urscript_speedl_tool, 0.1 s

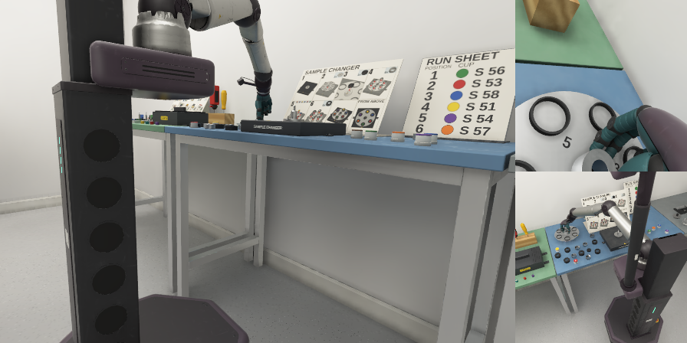R 10 3 1438, 0 100 0, 6 0 100, 34, tips 15 20 124, 24 69 126, 6 70 125, -10 40 61, -21 39 55. Base. Camera 861, 1 17 98, 100 -3 0

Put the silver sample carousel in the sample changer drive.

speedl(in_tool([0.033, -0.171, -0.100, 0.02, -0.02, 0.25]), a=5)
rq_move(203)
set_thumb([0.005, 0.011, -0.010])
set_index([0.000, -0.010, -0.005])
set_middle([0.000, -0.010, -0.005])
set_ring([0.000, 0.000, 0.000])
set_little([0.000, 0.000, 0.000])
set_base([0.000, 0.000, 0.00])
